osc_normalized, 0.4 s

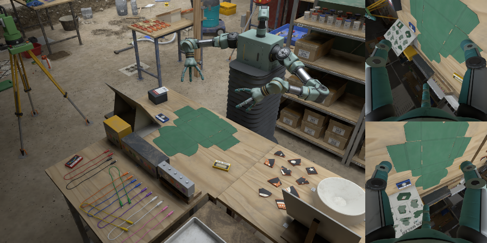R 498 -213 1033, 32 42 -85, 52 68 53, 142, tips 0 -82 147, 71 41 147, -71 41 147. L 491 212 1027, 44 -68 -58, -51 35 -79, 142, tips 0 82 147, 71 -41 147, -71 -41 147. Base. Camera 1774 1095 2030, -53 -60 -60, -73 69 -4

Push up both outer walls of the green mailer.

[0.000, 0.000, 0.000, 0.000, 0.000, 0.000, -1.00, 0.000, 0.000, 0.000, 0.000, 0.000, 0.000, 0.000, 0.000, 0.000, -0.002, 0.000, 0.005, 0.328, 0.086, -0.077, -1.00, 0.000, 0.000, 0.000, 0.000, 0.000, 0.000, 0.000, 0.000, 0.000, 0.000, 0.000, 0.000]
